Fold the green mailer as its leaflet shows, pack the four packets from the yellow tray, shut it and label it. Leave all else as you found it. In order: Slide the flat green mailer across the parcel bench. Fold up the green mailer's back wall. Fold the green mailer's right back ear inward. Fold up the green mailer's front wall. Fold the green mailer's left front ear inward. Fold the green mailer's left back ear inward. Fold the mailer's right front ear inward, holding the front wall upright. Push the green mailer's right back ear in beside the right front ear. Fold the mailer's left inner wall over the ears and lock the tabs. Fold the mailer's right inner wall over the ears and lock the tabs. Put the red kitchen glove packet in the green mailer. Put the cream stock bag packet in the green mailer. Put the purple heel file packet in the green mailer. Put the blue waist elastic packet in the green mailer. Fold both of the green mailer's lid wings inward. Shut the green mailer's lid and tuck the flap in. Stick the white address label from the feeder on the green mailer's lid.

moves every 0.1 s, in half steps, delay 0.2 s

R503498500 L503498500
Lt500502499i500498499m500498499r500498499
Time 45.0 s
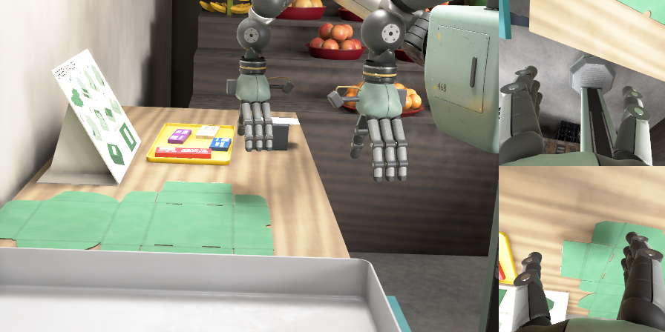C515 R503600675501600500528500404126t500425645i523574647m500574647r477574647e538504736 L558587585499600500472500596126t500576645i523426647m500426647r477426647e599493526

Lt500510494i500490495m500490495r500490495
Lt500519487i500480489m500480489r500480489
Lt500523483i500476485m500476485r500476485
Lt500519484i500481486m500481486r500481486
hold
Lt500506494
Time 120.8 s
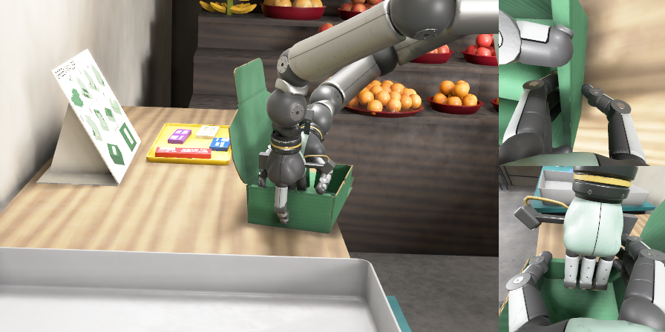C515 R525608617475534409403483520098t500442645i523558647m500558647r477559646e585558742 L521624615504598517472517406006t500508643i523483646m500483646r477484646e569516561

Rt500495499 Lt500499500i500501500m500501500
Lr500501500
Lt500500499i500500499m500500499r500499500
Rt500495499r500498501 Li500499500m500499500
Lt500501500r500499500
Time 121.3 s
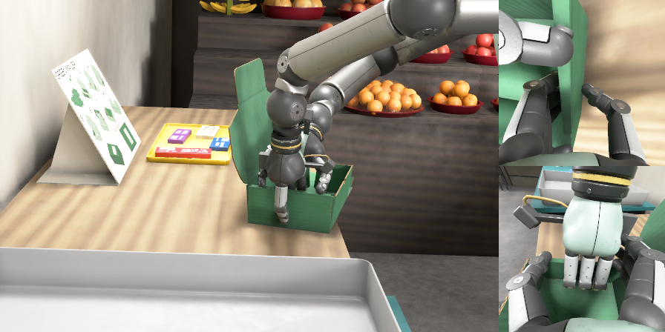C515 R525608617475534409404483520099t500441645i523558647m500558647r477558646e585558741 L521624615504598517472517406008t500508643i523482646m500483646r477483646e569516561

Rt500495499 Lt500502500i500499500m500499500r500498500
Rt500494499 Lt500503500i500497500m500497500r500497500
Lt500509500i500493500m500493500r500493500
Lt500516501i500490500m500490500r500490500
Lt500518501i500488500m500488500r500488500
Lt500517501i500488500m500487500r500487501
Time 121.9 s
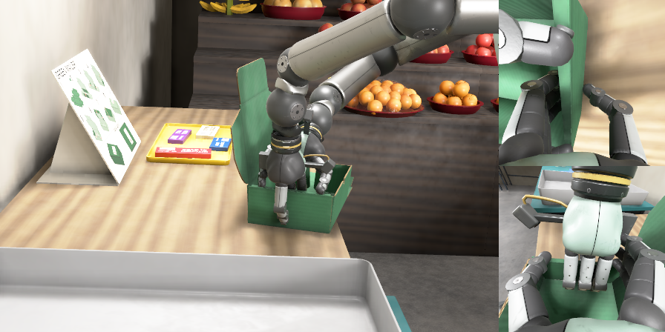C515 R525608617475534409404483520099t500441645i523558647m500558647r477558647e585558741 L521624615504598517472518406018t500514644i523477646m500478646r477478646e569516561

Rt500494499 Lt500515500i500488500m500487500r500488500
Lt500513500i500490500m500489500r500489500
Lm500494500r500494500
Rt500493499 Li500498500m500498500r500498500
Rr500499500 Li500501500m500501500r500501500
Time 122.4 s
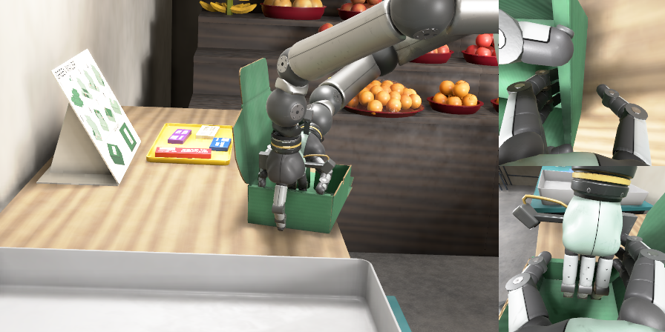C515 R525608617475534409404483520100t500441645i523558647m500558647r477558647e585558741 L521624615504598517472518406060t500537645i523460646m500459646r477460646e569516561

Li500502500m500502500r500502500
Li500503500m500503500r500503500
L502498499i500502500r500502500
L506484501493498501500
L508466501485496504500
L508452501482498506500
L508446497484498505500
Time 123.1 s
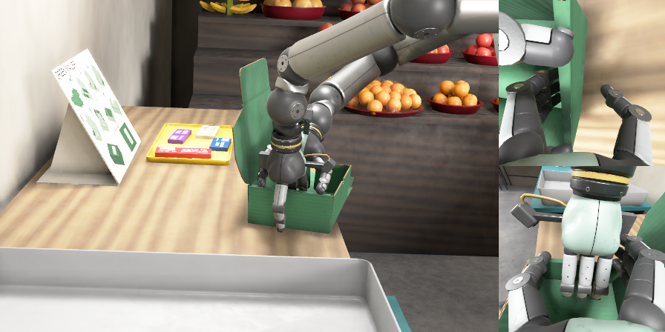C515 R524608617475534409404483520100t500440645i523558647m500558647r477557647e585558741 L522621615503599512474512404060t500539645i523462646m500462646r477462646e569513562

L503442495487498503500e500456516
Rt500493499 L501442494491500502500e501456514
L499452488493500501500
Rr500501500 L498466481
L496484478
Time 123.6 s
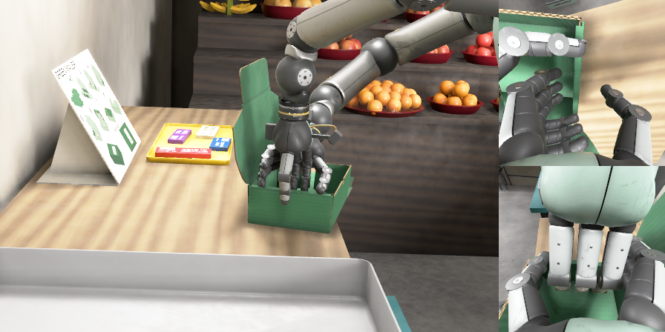C515 R524608617475534409404483520100t500440645i523558647m500558647r477557647e585558741 L523608614500600502474502403060t500539645i523462646m500462646r477462646e569502564

L494496477
L497502477
L497504480
L499510488
L499516496
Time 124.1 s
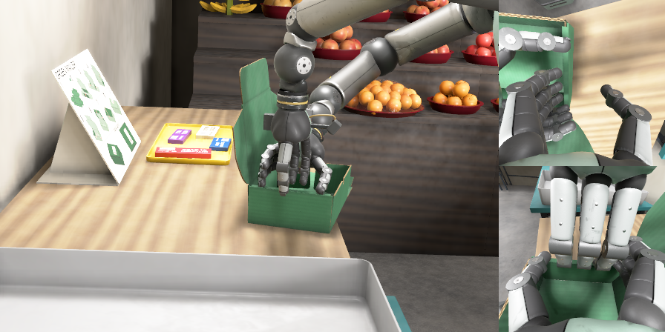C515 R524608617475534409404483520100t500440645i523558647m500558647r477558647e585558741 L521605608500600501474501403060t500539645i523462646m500462646r477462646e570501561

L502518499
L502518499
L502526499
R507520499 L502532496i500500501m500499501r500499501
L501532494
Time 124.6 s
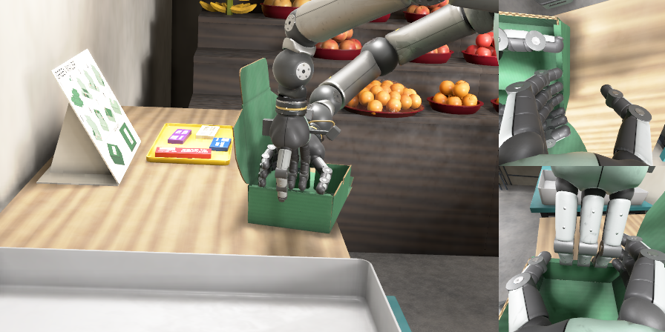C515 R525608618475534409404483520100t500441645i523558647m500558647r477558647e585558741 L521607608500600502474502403059t500539645i523463646m500463646r477463646e570504561

Rt500492498 Li500499502
Lm500498502r500498502
Li500499502
R506516501t500495499i500499500m500499500r500499500 L502528496i500499502m500498502r500498502
R503492508t500502500i500496500m500495500r500495500 L502516496r500497502
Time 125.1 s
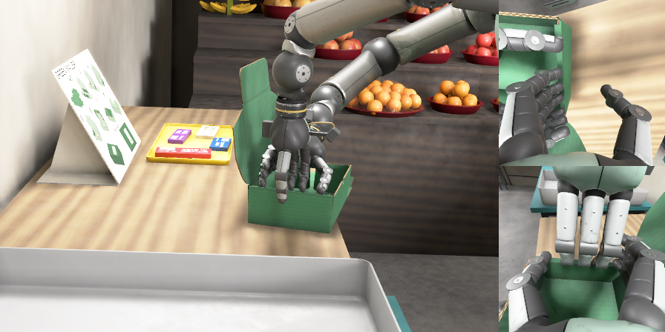C515 R525608618475534409404483520099t500441645i523558647m500558647r477559647e585559741 L521608608500600504474504404059t500539645i523462646m500463646r477463646e570504560

R502464522t500506500i500492500m500492500r500491500 L502498496i500499502m500498502
R509454567t500510500i500490500m500489500r500489500 L502482499
R525466613t500510500i500489500m500489500r500489500e543458591 L504468502
R534478641t500508500i500489500m500489500r500489500e560452603 L506470505i500501499m500501499r500501499
R537482641t500506500i500495500m500495500r500495500 Lr500502499
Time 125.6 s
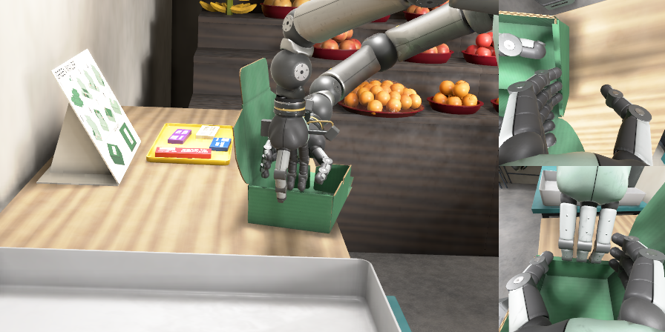C515 R527602631475536410404482520080t500449645i523548647m500547647r477548646e590552754 L520605607501600502474502403061t500539645i523461648m500460648r477460648e571502560

R534490641t500506500i500495500m500495500r500495500 L504498499m500501499
R532492635500498500500t500507500i500496500m500496500r500496500 L500500497
R539496634501498502500t500502500
R551498633502496503500t500516498i500488499m500489499r500488499 L503500500
R557500631502496506500t500502500i500499500m500499500r500499500 L508498524
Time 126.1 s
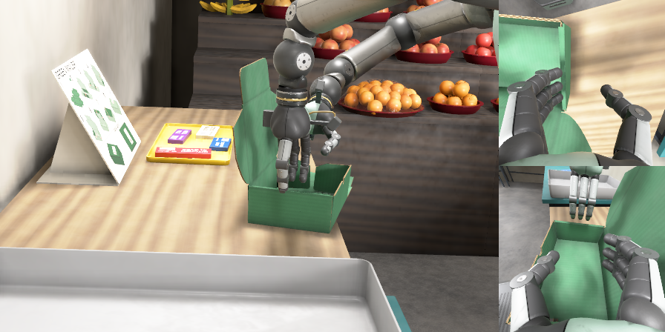C515 R536598669475536410404481519065t500457645i523539647m500539647r477539646e612540777 L521603607500600500474500403060t500539645i523462647m500462647r477462647e571501560

R560504628505494509500t500503500i500499500m500500501r500499500 L511498550
R559518611513490520500t500497500i500504500m500504500r500504500 L515500565e489498547
R557534593524484534500 L513500566e488500553
R550544567532478544500r500502500 L513498566
R543546548536476546500m500501500 L514500563
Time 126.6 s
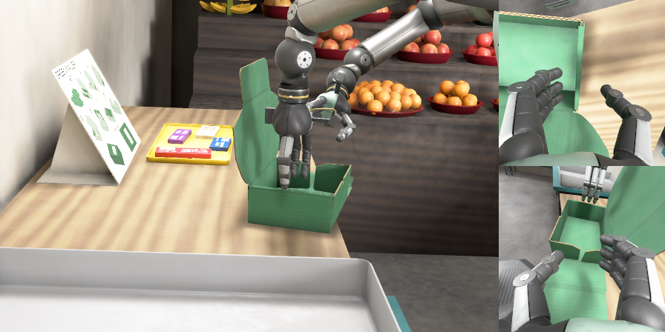C515 R551601699475540412406468512058t500461645i523537647m500537647r477536646e633528787 L523603618500600500474500403060t500539645i523462647m500462647r477462647e569500569

R536546540536474546500 L513512556
R530542542537472544500 L511526550
R527540545539470543500 L509548531
R524536544538470542500 L504566512
R522530544536468540500 L503576498
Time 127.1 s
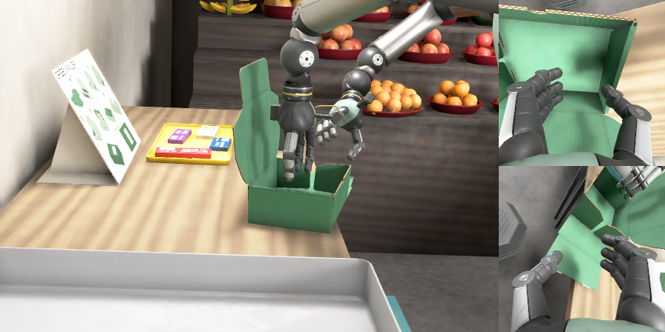C515 R561613713475558422428435475060t500460645i523538646m500538646r477538646e639523789 L526607634500600500474500403060t500539645i523462647m500462647r477462647e566506580

R519526544538466539500 L502574496
R518522542538462539500 L503564498
R516518540537464534500 L503554498e498534517
R513510526524476522500 L502530499e498518514
L502512496e501506507
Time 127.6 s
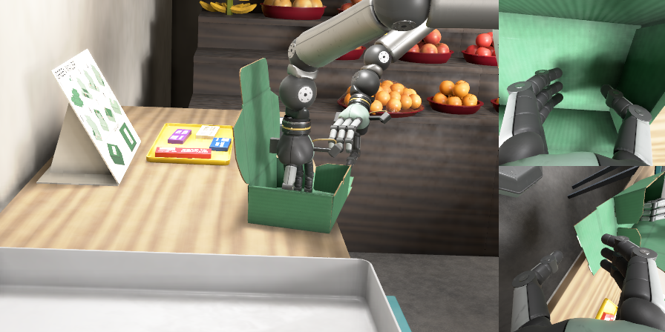C515 R567622726474574438472433431060t500460645i523538646m500538646r477538646e643520789 L526627635501600501474501403059t500540645i523462647m500462646r477462646e566517583

L502512496
hold
Li500499500
R499498498 Lt500500501m500499500
R499498498
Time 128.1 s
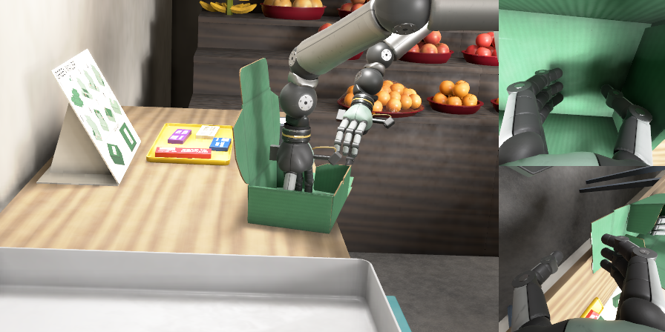C515 R567623728474576440477435427060t500460645i523538646m500538646r477538646e643520789 L526627635500600501474501403059t500540644i523462646m500463646r477462646e566517583

R496498498501500502500
hold
Lm500499501
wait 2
R497544492482500504500 Lm500498501r500499501
R491590489466498509500 Li500499501
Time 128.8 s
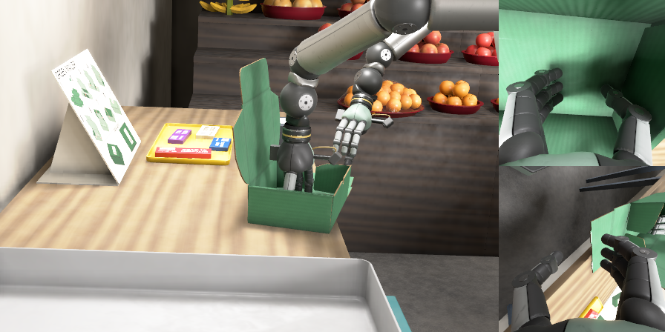C515 R567623728473576441478435427060t500460645i523538646m500538646r477538646e643520789 L526627635500600501474501403059t500539645i523462646m500462646r477462646e566517583

R490610485460498511500e434586478 Lt500501501
R490602477460498511500
R488568459469498509500
R491536446479500506500
R492510461 Lt500501500i500499499m500498500
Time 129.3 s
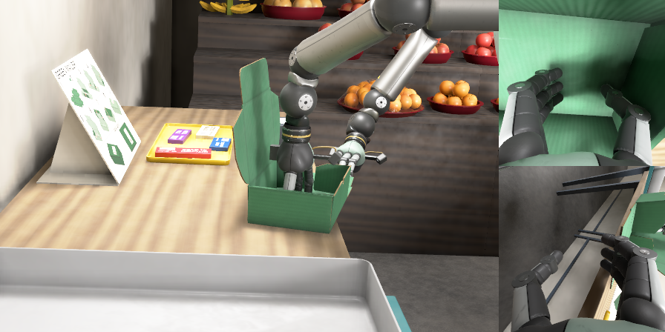C515 R563646720469549418486413453060t500460645i523538646m500538646r477538646e629541783 L526626635500600501474501403059t500539645i523462647m500462647r477462647e566517583

R499502486497500502500
hold
Lt500502500
hold
hold
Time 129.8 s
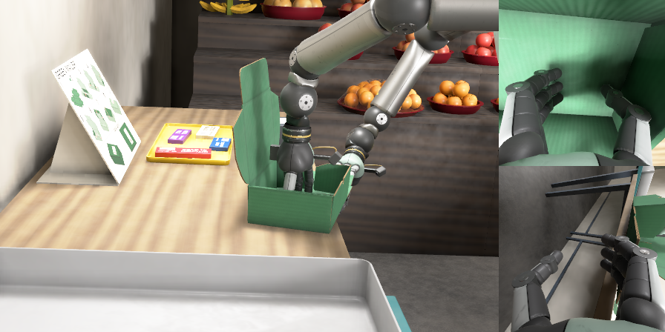C515 R563647717468546417487411456060t500460645i523538646m500538646r477538646e627545781 L526627635500600501474501403059t500540645i523462647m500462646r477462647e566517583

Li500501501
hold
Lm500497501
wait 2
R497470492503498498500
R495442487505496496500
R492428483505494496500 Lt500501501m500497500
R492428483505494496500 Lr500498500
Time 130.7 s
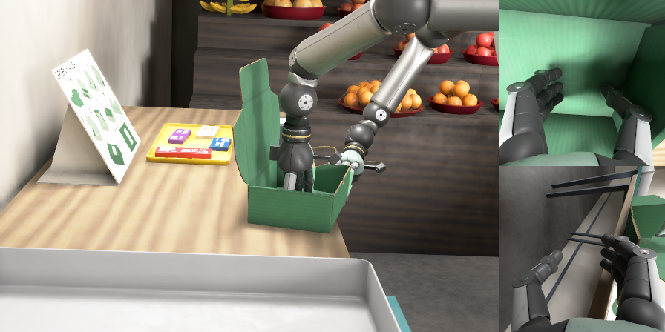C515 R562641716470548417487412454060t500460645i523538646m500538646r477538646e628540783 L526626635500600501474501403060t500540645i523462647m500462647r477462647e566517583

R488428481505494496500
R482428476505494496500 Li500501500
R474434470503494498500
R466438463500494497500 Lr500498501
R464442457
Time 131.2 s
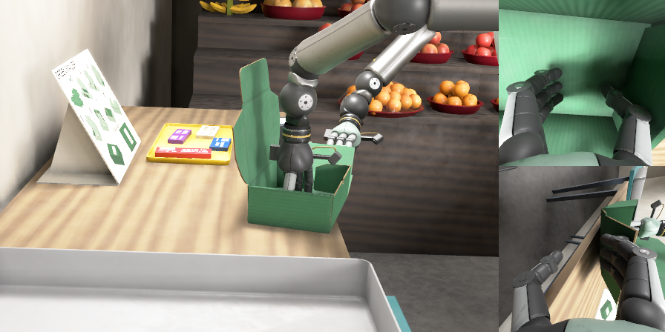C515 R558623710476552418487414450060t500460645i523537646m500538646r477538646e631531786 L526626635500600500474500403061t500540645i523462647m500461646r477462646e566517584

R469446451497496500500 L502512496500500500500
R477454442491498502500
R485464435487500503500
R481472434488500501500 Lm500499501
R471478434e459514484
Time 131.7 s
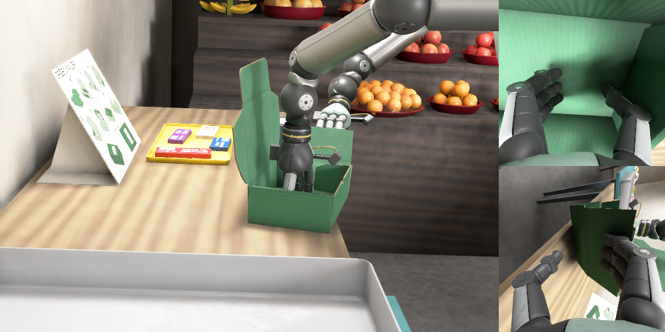C515 R550609695478546414488411456060t500460645i523538646m500537646r477537646e626532785 L526626635500600501474500403061t500540645i523462647m500461647r477462647e566517583

R465486436504500499500
R465490439513500497500r500501500 Lt500502500m500500501
R475494448522500496500r500502501
R483496462526500495500 Lm500501500
R489498470525500493500 Lr500497500
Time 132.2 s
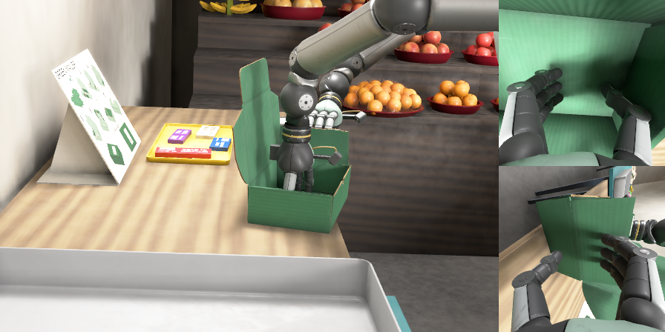C515 R542606680479555419486416447060t500460645i523538646m500538646r477537646e614535780 L526626635500600501474501403061t500540645i523462647m500461647r477462647e566517583

R493504472525500493500
R495508471535500490500r500503501
R495512471549500487500
R495514471559500484500r500503500e397472426 Li500499500
R496514478559500484500 Lm500501500
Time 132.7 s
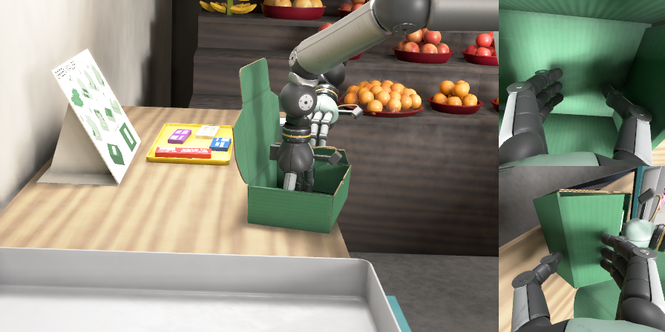C515 R540609673485579441479439424060t500460645i523538646m500538646r477538647e600532772 L526627635500600501474501403061t500540645i523463647m500461647r477462646e566517583

R497508490538500490500
R500504497515500496500 Lr500497501
Rr500499500 L503512498t500502501
Rr500498500 Lm500503500
hold
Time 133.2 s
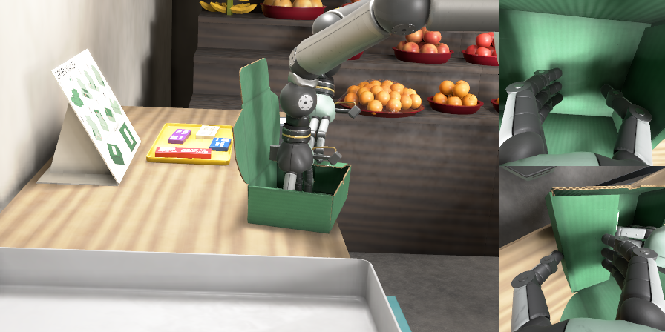C515 R539610672490591459476458412062t500460645i523538646m500539646r477540647e586528761 L526627635500600501474501403061t500540645i523462646m500461646r477462646e566517583

hold
R501506502509500498500t500501500i500499500m500498500
R502512503513500497500t500505500i500495500m500495500r500495500 Lm500502501
R501512502515500496500
R501510502515500496500t500505500i500495500m500495500r500495500
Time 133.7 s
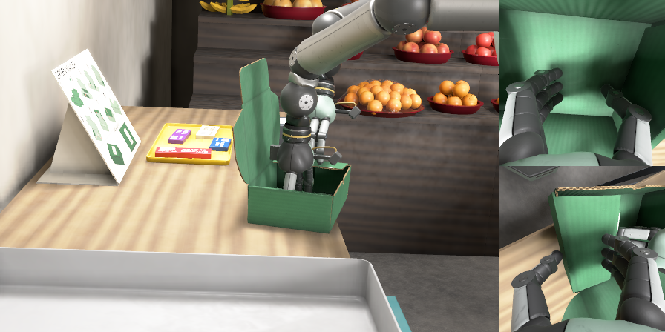C515 R540611672491593464476463410060t500461645i523538646m500538646r477539647e585528759 L526626635499600501475500403060t500540645i523462646m500462646r477462647e566517583

R501510502513500497500t500499500i500495500m500495500r500495500
R501510502513500497500t500499500i500495500m500495500r500495500 Lm500502500
R501510502515500496500i500495500m500495500r500495500
R501512504515500496500i500495500m500495500r500494500
R501514504515500496500i500495500m500495500
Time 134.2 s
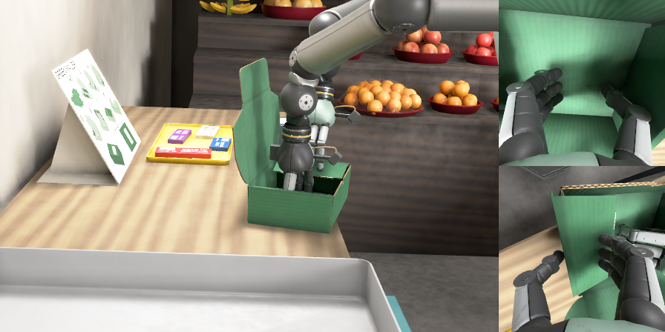C515 R540614673494597475475474407053t500463645i523533647m500533647r477534647e580527752 L526626635499600501475501403060t500540645i523462646m500462647r477462647e566517583

R502512506515500496500t500506499i500497499m500497499r500497499 Lm500503500
R504512505515500496500
R502514506516500495500
R504516505516500495500e478488462
R504518505519500495500t500501500i500498500m500498500e477484457
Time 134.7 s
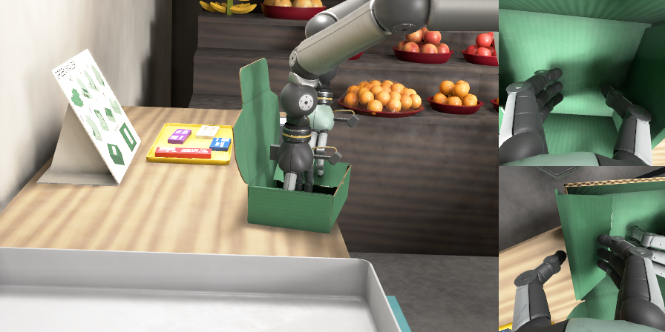C515 R540617674498599489474489404046t500468644i523532646m500532646r477532646e575526745 L526626635499600501475501403060t500540645i523462646m500462647r477462647e566517583

R504522505519500495500e477488454
R502526503518500494500t500503500i500496500m500496500r500496500e478494449 Lt500501500
R501524502516500495500r500496500e480494452 Lr500498500
R500522500518500496500t500503500i500497500m500497500e481496446
R500520497518500496500t500503500i500497500m500497500r500497500e484494447
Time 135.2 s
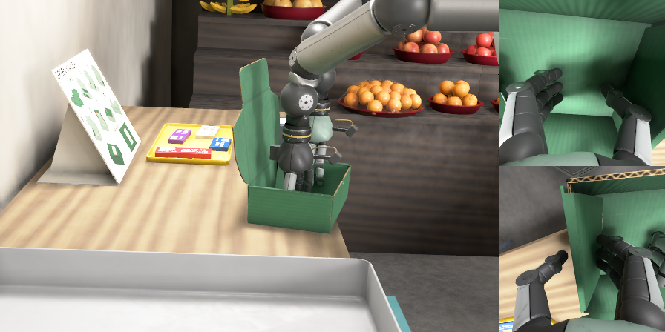C515 R541623676502600503474503403042t500470644i523529646m500529646r477529646e569523733 L526627635499600501474501403060t500540645i523462646m500462647r477462647e566517583

R498514494515500496500i500497500m500497500r500497500e486496450
R500510497509500498500t500502500i500497500m500497500r500497500e491500469
Rt500502500i500497500m500497500r500497500 Lr500498501
Rt500502500i500497500m500497500r500497500
R501500504498500501500
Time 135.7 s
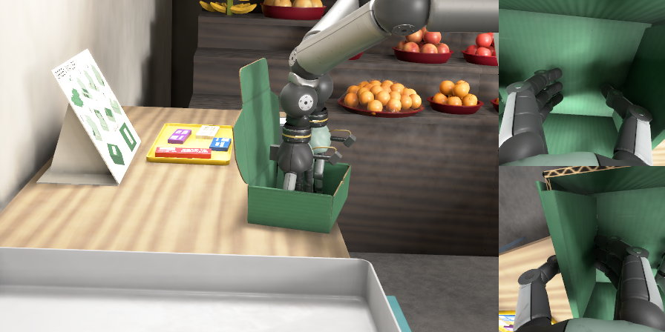C515 R540626675504599513474513404036t500473644i523527646m500527646r477527646e566522724 L526627635500600501475501403060t500540645i523462646m500462646r477462646e566517583

R502502506487500503500e510496535
R503502508474500505500
R503500510468500507500t500502500i500496500m500496500r500496500
R503498510466500509500 Li500501501
R502498509465500510500t500503500i500495499m500495499r500495499
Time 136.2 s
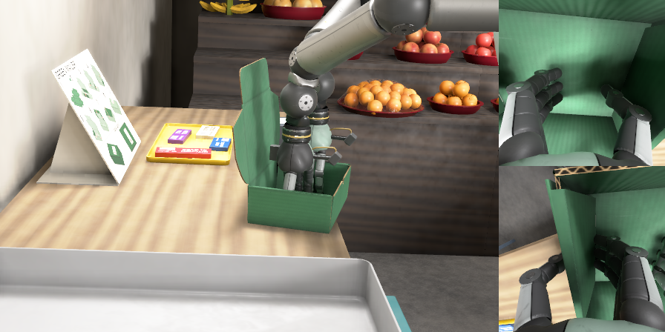C515 R541626676500600494474494404034t500475644i523527647m500527647r477527647e570522736 L526627635499600501475501403059t500539645i523462646m500462647r477461647e566517583

R503498508465500510500t500503500i500494499m500494499r500494499e548516581
R503498508465500510500t500505499i500493498m500493498r500493498e552516576
R502498509466500509500t500505498i500492498m500492498r500492498e550514567 Lt500502501
R502498509479500506500t500506498i500492498m500492498r500492498e533510543 Lm500500501
R502496506496500501500t500505499i500492498m500492498r500492498e509502511
